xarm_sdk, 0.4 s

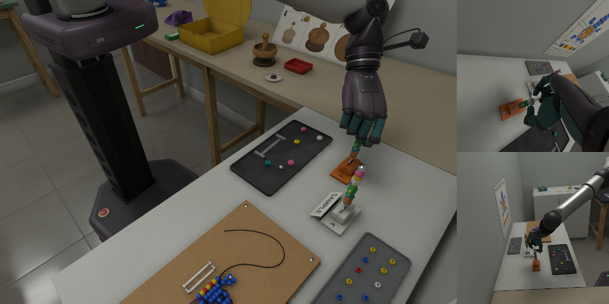R 773 145 106, 0 -1 -100, 58 -81 0, 14, tips 17 26 107, 18 67 108, 7 43 70, -10 40 61, -22 40 55. Camera 842 -355 477, -48 55 -68, 78 63 -4
arm.set_servo_cartesian([772.9, 144.7, 105.6, 179.8, 0.3, 35.4])
arm.set_gripper_position(123)
arm.move_thumb(17.4, 26.1, 107.1)
arm.move_index(18.0, 66.7, 108.2)
arm.move_middle(6.5, 43.3, 69.8)
arm.move_ring(-9.9, 40.1, 60.6)
arm.move_little(-21.8, 40.3, 54.7)

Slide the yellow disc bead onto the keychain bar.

arm.set_servo_cartesian([769.8, 142.6, 106.4, 179.8, 0.3, 35.5])
arm.set_gripper_position(116)
arm.move_thumb(17.6, 27.2, 106.5)
arm.move_index(17.9, 66.9, 108.2)
arm.move_middle(6.5, 43.6, 74.0)
arm.move_ring(-10.0, 40.1, 63.4)
arm.move_little(-20.6, 38.2, 57.6)
